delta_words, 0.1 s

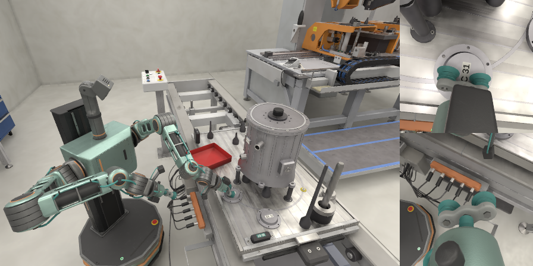R -133 715 681, 55 72 42, 76 -24 -60, 40. L 154 808 780, 73 67 13, 19 -1 -98, 40. Camera 830, 0 51 86, 100 1 0

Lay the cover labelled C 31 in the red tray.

R right 1 down 1 near 1 tipaway 0 L left 9 up 7 near 2 tipaway 0
